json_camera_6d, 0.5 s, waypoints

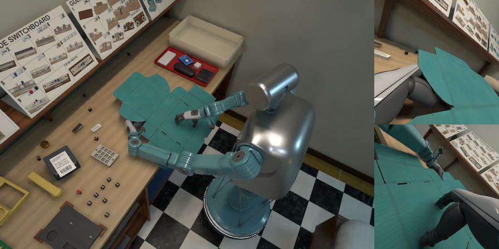R -8 -3 1475, -29 46 84, -95 -23 -20, 84, tips 15 -2 125, 21 96 125, 4 97 125. L -266 -35 1465, 42 -45 79, 87 45 -20, 4, tips 15 -37 124, 21 -56 125, 4 -57 126. Base. Camera 2017, 8 -58 -81
{"right": {"position": [-0.008, -0.003, 1.475], "rotation": [-0.105, 0.858, -0.503, -0.952, -0.233, -0.200], "gripper": 0.084, "thumb": [0.015, -0.002, 0.125], "index": [0.021, 0.096, 0.125], "middle": [0.004, 0.097, 0.125]}, "left": {"position": [-0.266, -0.035, 1.465], "rotation": [0.263, -0.769, -0.582, 0.871, 0.449, -0.200], "gripper": 0.004, "thumb": [0.015, -0.037, 0.124], "index": [0.021, -0.056, 0.125], "middle": [0.004, -0.057, 0.126]}, "base": [0.000, 0.000, 0.000]}

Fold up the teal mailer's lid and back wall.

{"right": {"position": [-0.013, -0.017, 1.458], "rotation": [-0.183, 0.751, -0.635, -0.962, -0.269, -0.041], "gripper": 0.038, "thumb": [0.016, 0.019, 0.124], "index": [0.021, 0.080, 0.126], "middle": [0.004, 0.087, 0.125]}, "left": {"position": [-0.267, -0.036, 1.465], "rotation": [0.265, -0.764, -0.588, 0.870, 0.452, -0.196], "gripper": 0.004, "thumb": [0.015, -0.037, 0.124], "index": [0.021, -0.057, 0.125], "middle": [0.004, -0.057, 0.125]}, "base": [0.000, 0.000, 0.000]}
